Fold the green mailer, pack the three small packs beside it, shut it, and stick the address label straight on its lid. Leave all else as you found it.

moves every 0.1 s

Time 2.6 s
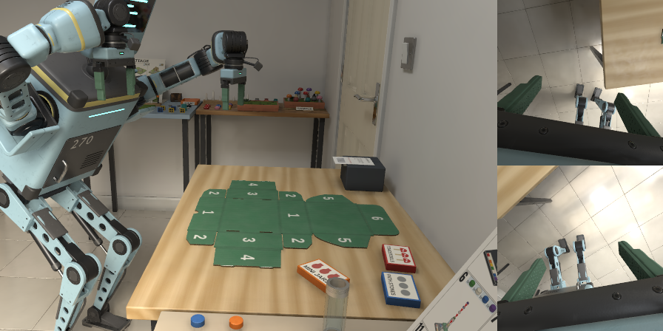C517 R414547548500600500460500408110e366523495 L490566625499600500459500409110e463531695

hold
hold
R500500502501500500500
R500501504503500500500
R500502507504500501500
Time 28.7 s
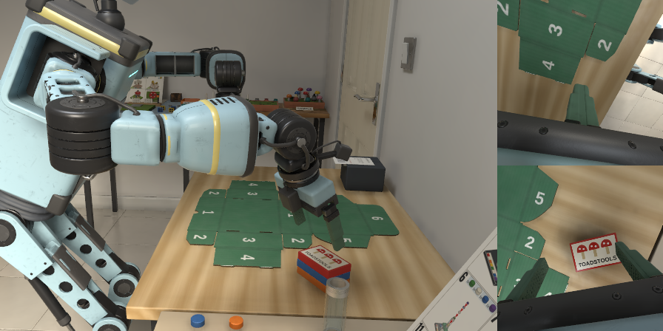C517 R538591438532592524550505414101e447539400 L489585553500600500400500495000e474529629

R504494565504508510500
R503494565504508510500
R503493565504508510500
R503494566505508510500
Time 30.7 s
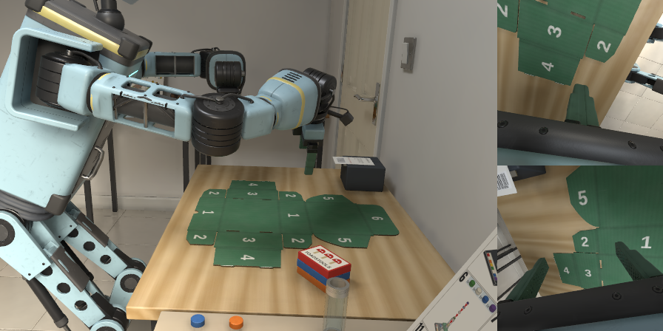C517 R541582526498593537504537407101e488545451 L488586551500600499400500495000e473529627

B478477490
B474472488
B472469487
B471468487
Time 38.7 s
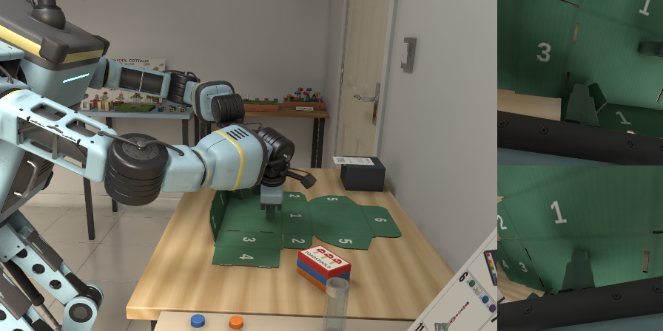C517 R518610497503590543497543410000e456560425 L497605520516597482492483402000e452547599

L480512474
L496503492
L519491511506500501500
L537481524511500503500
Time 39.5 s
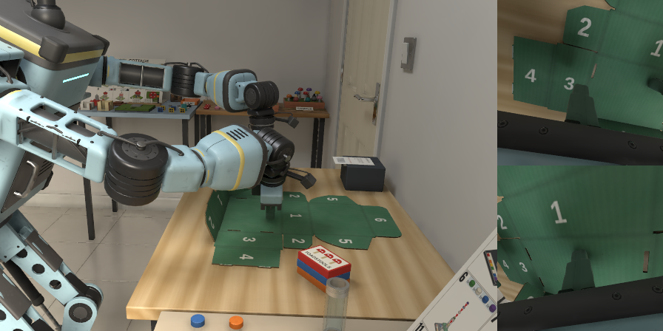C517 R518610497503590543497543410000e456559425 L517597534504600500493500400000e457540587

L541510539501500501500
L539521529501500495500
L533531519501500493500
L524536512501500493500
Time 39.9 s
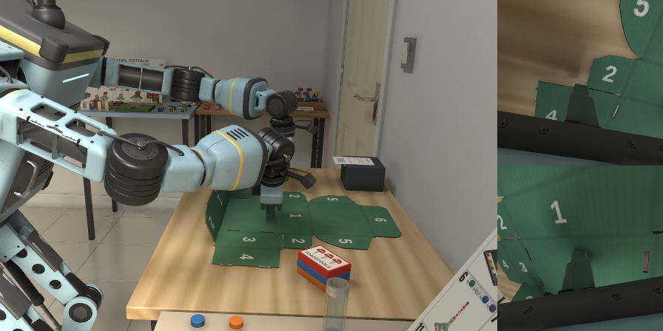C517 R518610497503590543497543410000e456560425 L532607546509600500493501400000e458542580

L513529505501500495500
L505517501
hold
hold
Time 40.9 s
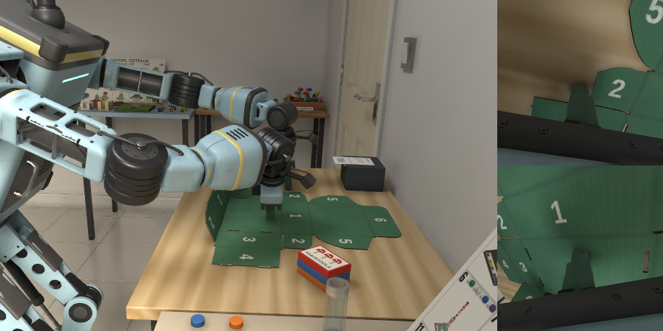C517 R518610497503590543497543410000e456560425 L534612546512599501494502400000e458546577

L503503496
L504503492
L503503490
L501502491
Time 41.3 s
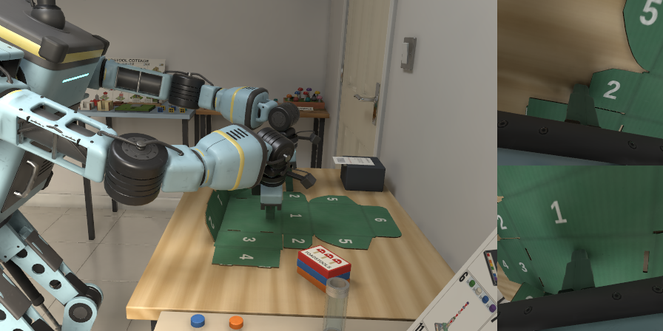C517 R518610497503590543497543410000e456560425 L534612544512599502494502400000e458546574

L501499493499501500500
L501496496498501500500
L501491495496500500500
L501487494496500500500
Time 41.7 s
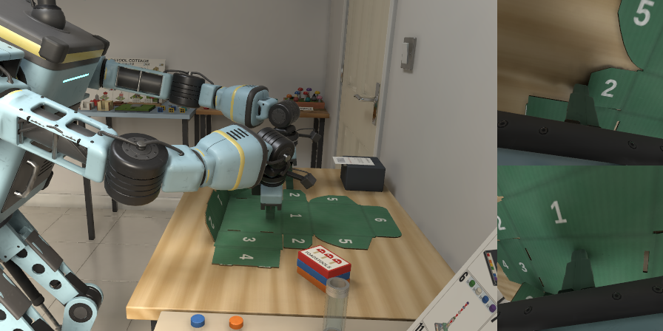C517 R518610497503590543497543410000e456560425 L534610544512599499493500400000e458545575

L500482490495501500500
L500478485493500500500
L500481476490500500500e501492502
L499489467487500500500e501497498
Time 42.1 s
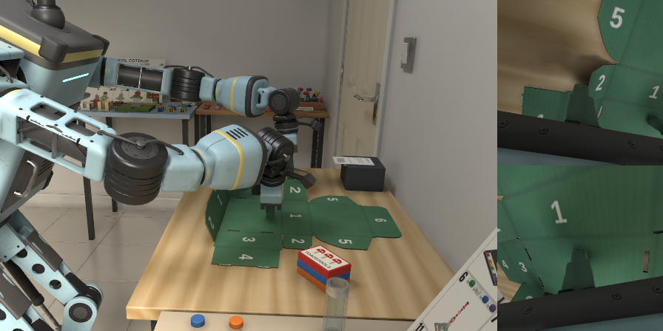C517 R518610497503590543497543410000e456559425 L534601538512599488494489401000e458542577

L500500454483500498500e499508497
L501511449483499496500e498516494
L501522458493499497500e499514479
L500529468505500498500
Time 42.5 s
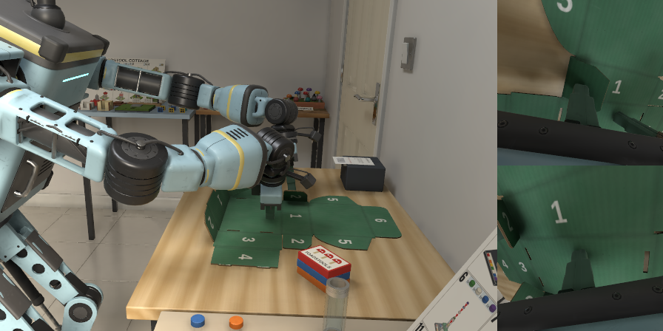C517 R518610497503590543497543410000e456559425 L534607519515595474494475403000e458546572

L500522483507500499500
L501504496
L500480512501500500500
L499460526502500502500
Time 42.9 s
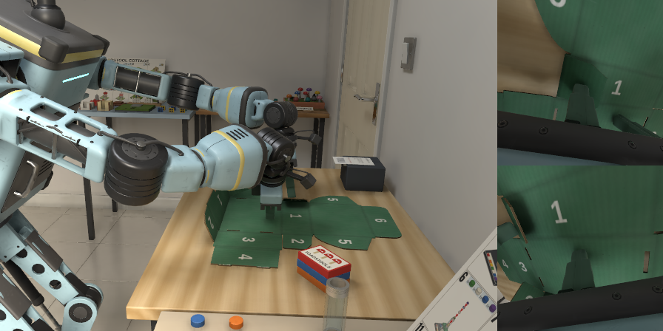C517 R518610497502590543497543410000e456559425 L533604519516597479493480402000e458546568

L496459540504501504500
L489473548507501507500
L479490553509501509500e496489537
L471503554510501509500e491495543
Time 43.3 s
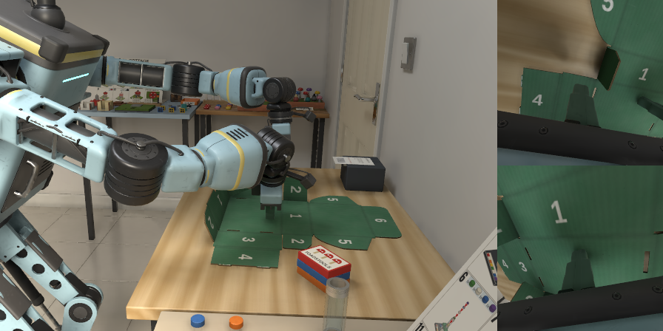C517 R518610497503590543497543410000e456559425 L526595540506599490493491401000e458539583

L470512552508501507500e488503544
L475517547506501505500e486506539
L480521543505500503500e485507534
L484523539504500501500
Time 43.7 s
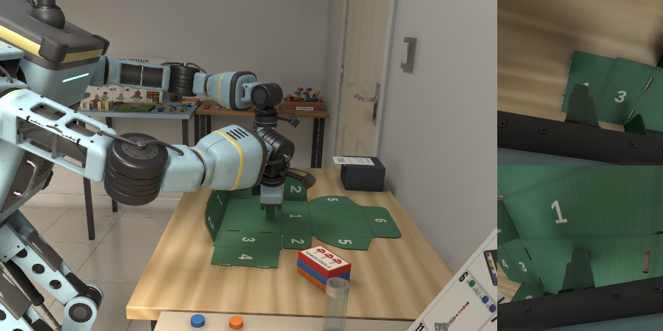C517 R518610497503590543497543410000e456559425 L516602560500600499493499400000e452541601

L488528531503500500500
L491530522
L496523511
L499514503
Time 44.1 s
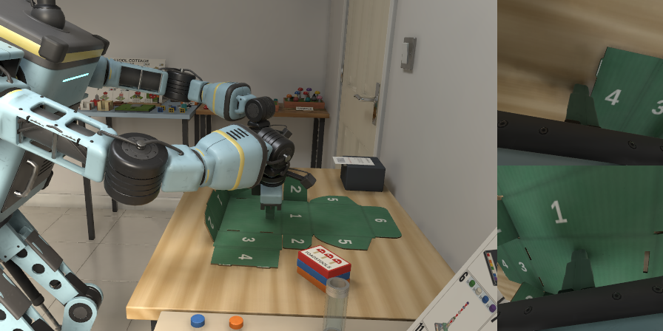C517 R518610497502590543497543410000e456559425 L512613568500600501493501400000e447546608

L501507499
hold
hold
L501504496
L500503493
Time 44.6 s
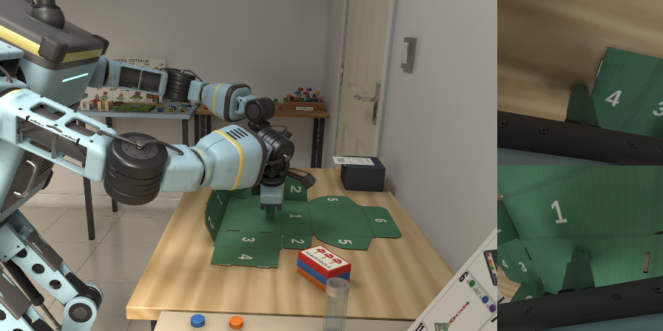C517 R518610497503590543497543410000e456559425 L512613568500600502493502400000e447546608

L500503490
L501503490500500500500
L501501493
L500496495
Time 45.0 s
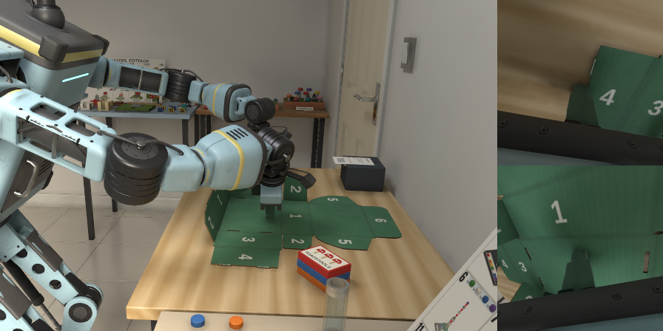C517 R518610497502590543497543410000e456559425 L512613566500600502493502400000e448546606

L500484493498500500500
L500475492
L501490497e501493502
L502512504e498502502
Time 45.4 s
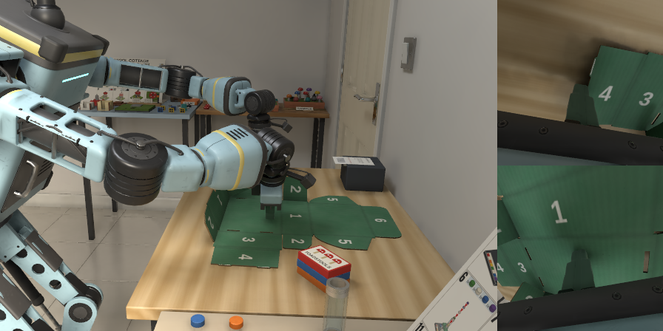C517 R518610497503590543497543410000e456559425 L512608566500600501493501400000e448543608

L502520506e499507500
L501516505500500500500
L501508499501500500500
L501502493
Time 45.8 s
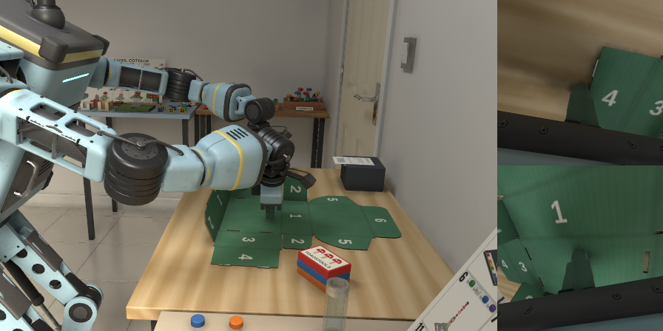C517 R518610497502590543497543410000e456559425 L512613567500600502493502400000e448546607

L501499493499500500500
L500494495497500500500
L500481493496500501500
L500469489495501501500
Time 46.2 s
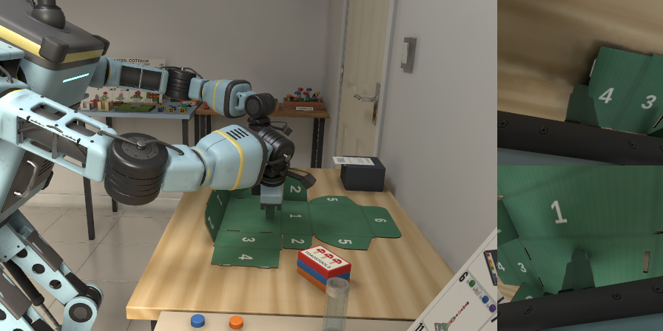C517 R518610497502591542497543410000e456559425 L512607565500600499493499400000e448545608

L500464484493501500500
L500464480492500500500
L500465477492500501500
L500467473491500501500e504488496
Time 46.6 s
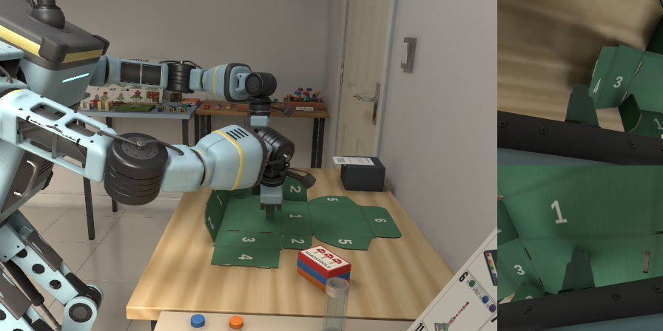C517 R518610497502590543497543410000e456559425 L511592557499599488493488401000e449540608

L500470468490500500500e504489495
L499475465490500500500
L499487462493500500500
L499500459496500500500
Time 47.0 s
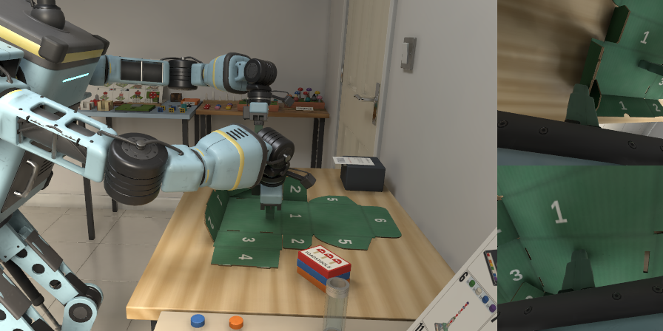C517 R518610497502590543497543410000e456559425 L510583542499597477493477403000e451537604

L499508456
L499506462
L500488498502500500500
R499507501 L503470531503500500500e495480516
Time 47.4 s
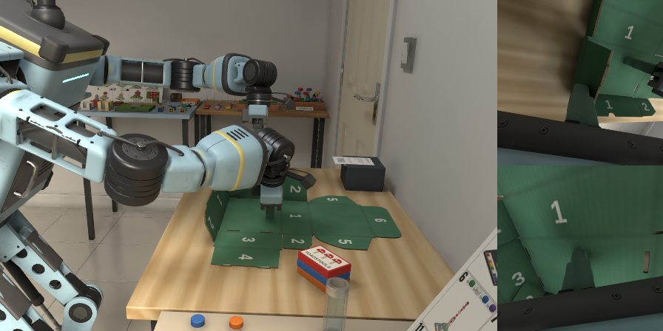C517 R518610497502590543497543410000e456559425 L510580535499598478493478403000e454537597

R501492500499502501500 L502471516500500500500
R502473498498504501500e505484494 L500486480497500501500
R497458483494503500500e505475484 L501499460497500501500
R487456467488501501500e502472476 L503505457497500500500
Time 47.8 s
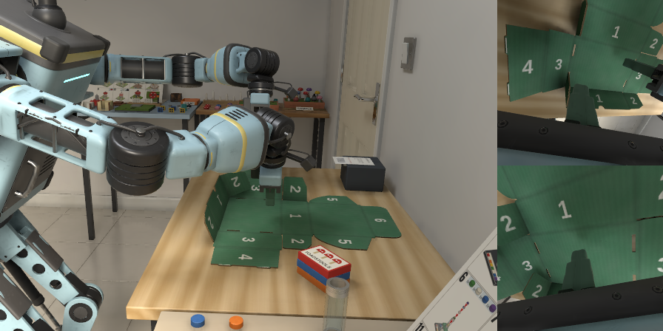C517 R517598492503593536493536407000e458554422 L511575526498597475493475403000e455533594

R478461462485500501500 L503511461496500500500
R471469462485500500500 L503517466495500500500
R464480462486500499500 L503520473494500500500
R457488461486500499500 L502523477493500500500
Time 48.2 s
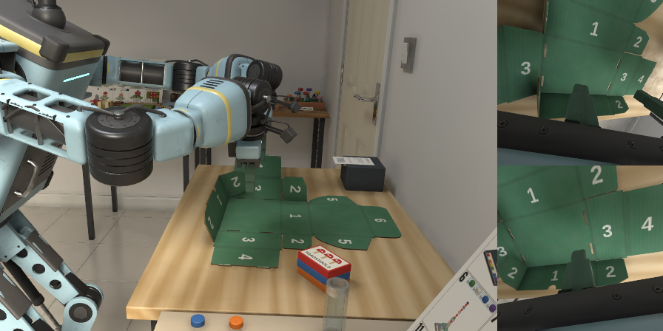C517 R503586476504599515493515401000e455545408 L512583512497594467493467406000e458537584

R453492460486500498500 L501525479493500500500
R452496464487500498500e483491467 L500527480493500500500
R452510480492501497500 L499535481493500500500
R455523497496500497500 L498542482493500500500e496524493
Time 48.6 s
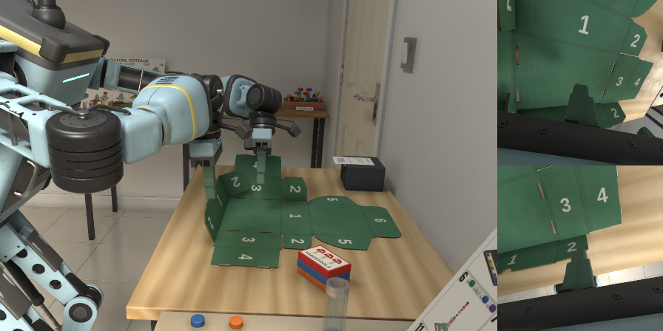C517 R483588464510600500493501400000e448543394 L511596503497590457493457410000e457547580

R465525504498500498500 L498546487494500500500e496524492
R476518504499500498500 L499545492496500500500
R488509502 L499534496
R496503500 L499519499
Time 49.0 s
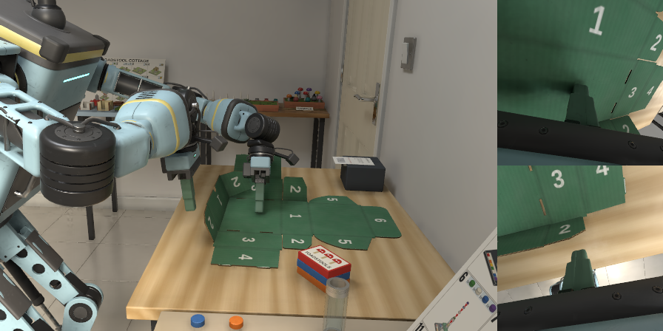C517 R474594466513599499493500400000e445547392 L511611500497588453493452412000e455556577

L500512500
hold
hold
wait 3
R502501500
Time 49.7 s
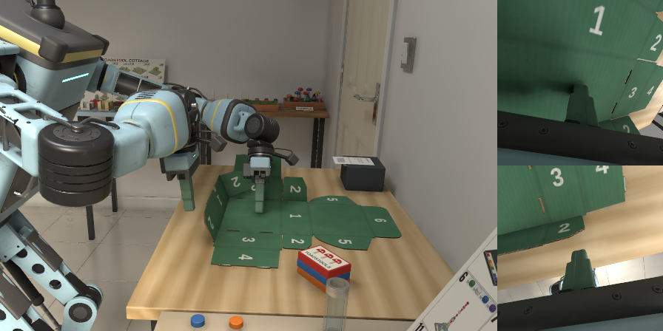C517 R474594466512599499493500400000e445547392 L511611500497588452493452412000e455556577

R503501500
hold
hold
R502501499
hold
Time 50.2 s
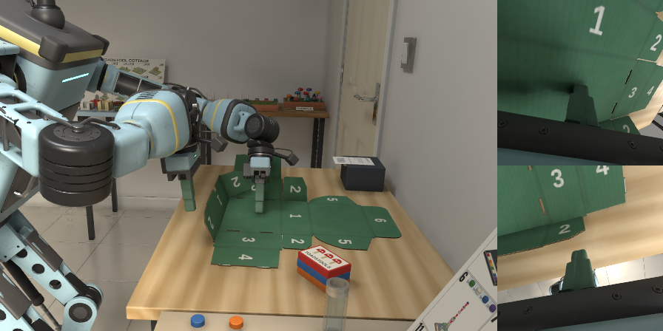C517 R474594465512599499493500400000e445547392 L511611500497588452493452412000e455556577

R505511502
R512533506501501501500
R526536506500501496500
R544513501499500486500e504503507
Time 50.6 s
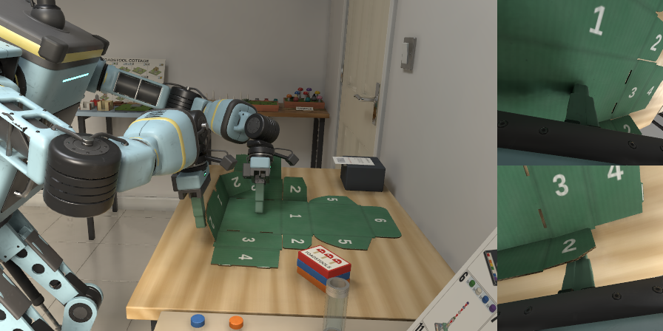C517 R482605467517599498492500400000e446552395 L511611500497588452493452412000e455556577

R551494509503500486500e508496510
R544491531511500499500e514498522
R524498548515499507500e515505529
R497510551513499504500e508514524
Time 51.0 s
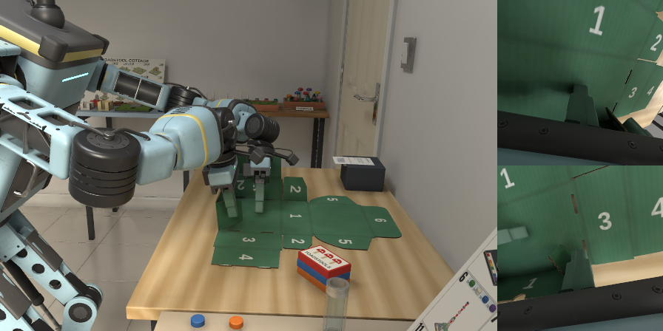C517 R496603482519597513492515401000e451552403 L511611500497588452493452412000e455556577

R483515541509500501500
R488510520
R505498499499500501500
R525487480493500503500
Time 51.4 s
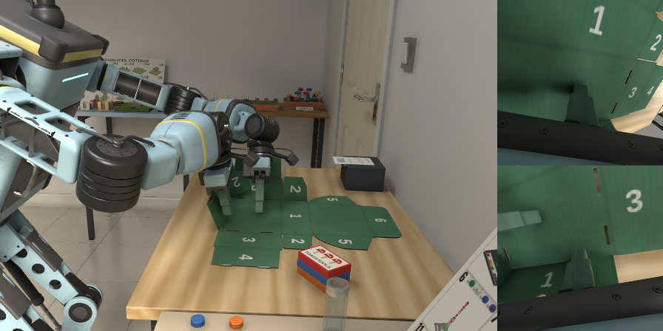C517 R494604487518597516492518402000e452556408 L511611500497588452493452412000e455556577

R537479469489499506500
R537478464487499509500
R536483460489500510500
R536492454495500509500
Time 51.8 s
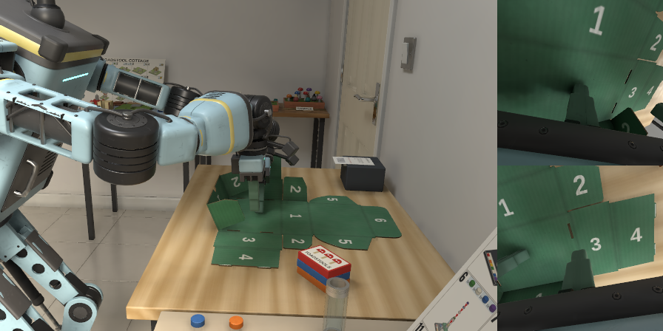C517 R510596471505600500492501400000e457546412 L511611500497588452493452412000e455556577

R537503453
R536516460499500498500e500497497
R533527470498500494500
R528534480498500493500
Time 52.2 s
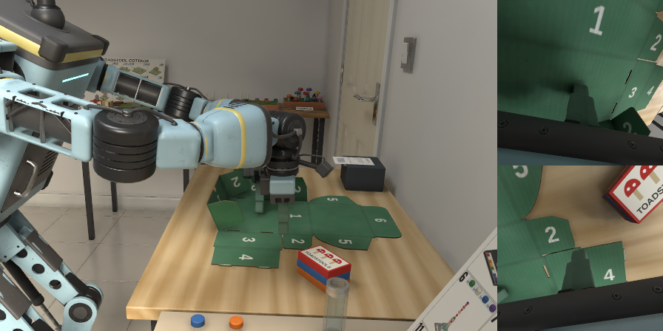C517 R525603455507600499492499400000e457545412 L511611500497588452493452412000e455556577

R519534489498500494500
R509525496499500496500
R503513500
R501506501
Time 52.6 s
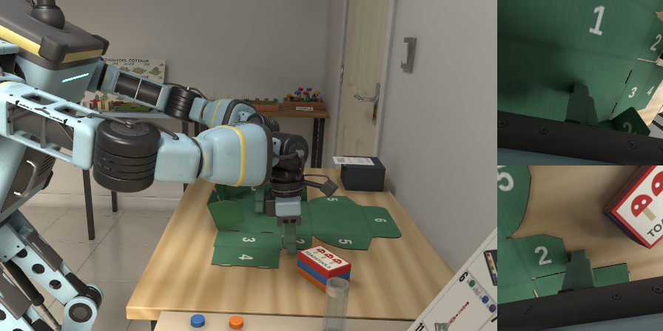C517 R528612453512599498492499400000e456550413 L511611500497588452493452412000e455556577

hold
L499512500
hold
R502503502
R503503505500499500500
R504503509
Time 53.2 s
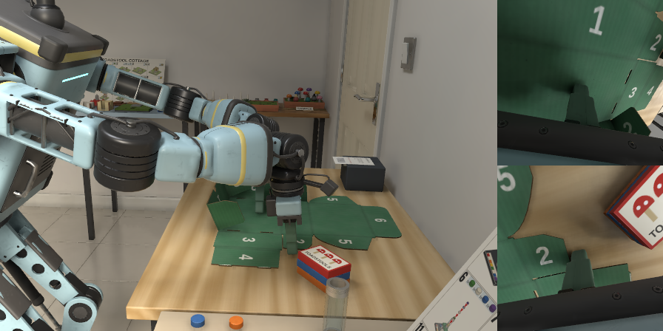C517 R528612454512599497492498400000e457550414 L511611500498588452493452412000e455556577

R503503510
R502501508
R501498505501500500500
R501494505503500500500
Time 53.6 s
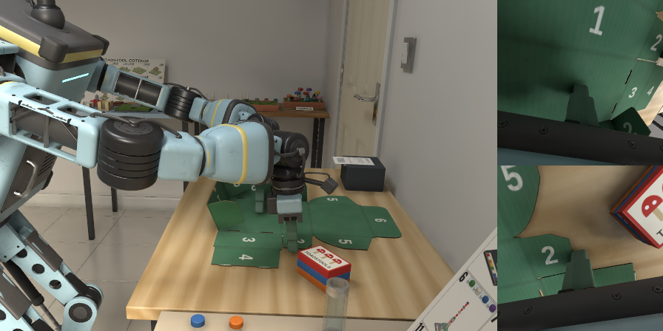C517 R529611456512599498492498400000e457550416 L511611500497588452493452412000e455556577

R501489505
R501485508504500500500
R502480512506500500500
R502480518508499499500
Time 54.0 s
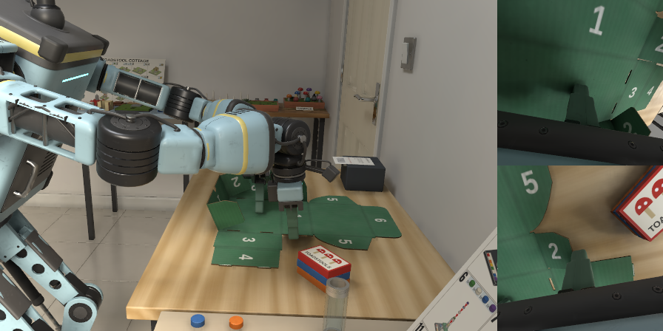C517 R529603458512599503492504400000e457548414 L511611500498588452493452412000e455556577

R503485527511499499500
R504494538515500498500e501503505
R507506550518501495500e500512508
R508514547513501494500e500515514
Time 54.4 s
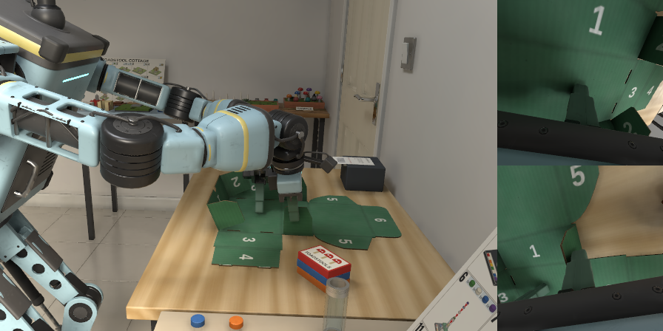C517 R531601475518595524493526404000e458549416 L511611500498588452493452412000e455556577

R505527538501500497500e505512529
R504528525493500500500
R502517511
R500494497
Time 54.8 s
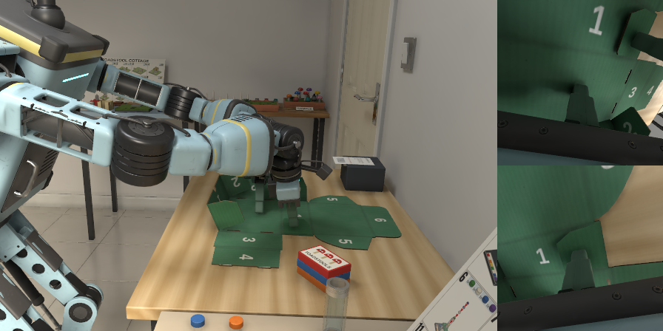C517 R532609484519596519493521402000e459552427 L511611500498588452493452413000e455556577

R497471484499500501500
R494458469498500503500
R489465458495499506500
R480482451492499509500e493485469
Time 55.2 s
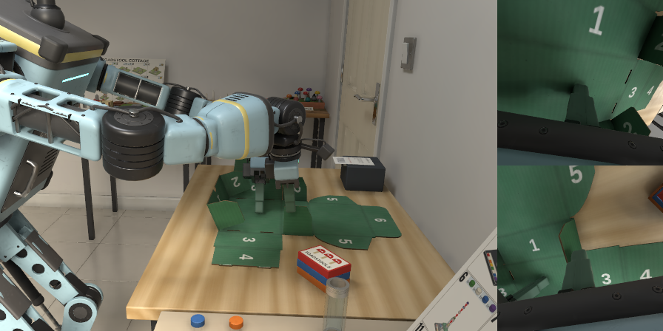C517 R527594469513598514493515401000e458546417 L511611500498588452493452412000e455556577

R468496450492499510500e488492463
R463507452492499510500
R466514455493499507500
R472518458495500504500
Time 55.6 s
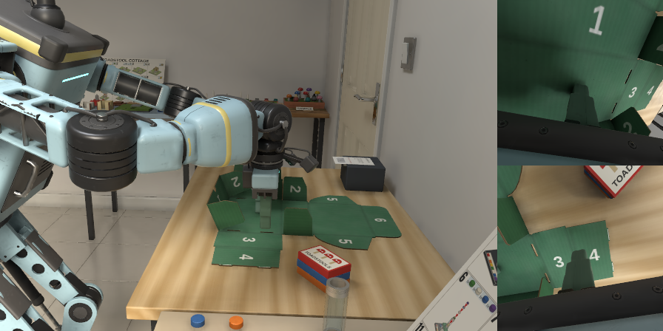C517 R512597449502600503493503400000e452545401 L511611500498588452493452412000e455556577

R476522461496500503500
R481526467497500502500
R486531473497500501500
R491528483
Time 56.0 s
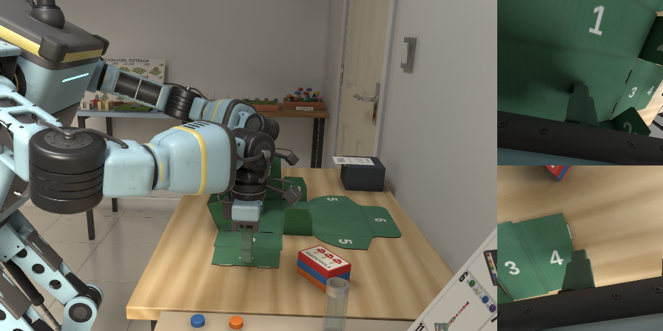C517 R504609436500600498492498400000e443549390 L511611500498588452493452412000e455556577

R496520493e496503496
R501511499
R502504500
hold
hold
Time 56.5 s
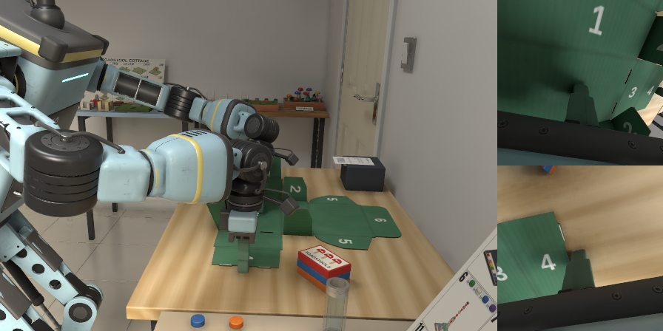C517 R503612435500600498493498400000e442550389 L511611500498588452493452412000e455556577

R502503504
R502503507
R502503510
R502502510
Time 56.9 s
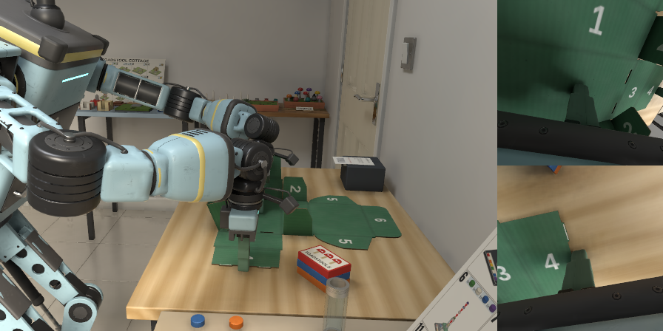C517 R503612437500600498492498400000e443550390 L511611500498588452493452412000e455556577

R502500507
R502496506
R502483508502500500500
R502475509503500500500
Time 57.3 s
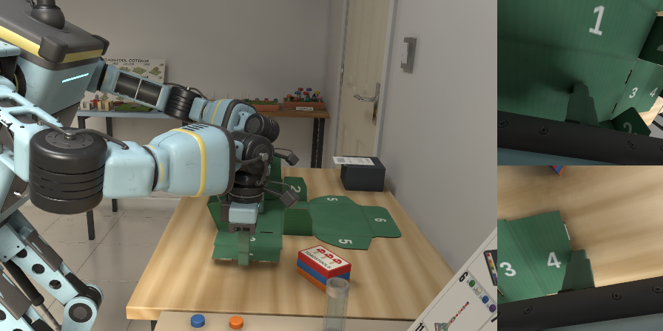C517 R503607437500600498492498400000e443549390 L511611500497588452493452412000e455556577

R502491505
R501513497
R501520494
R501516496499500500500
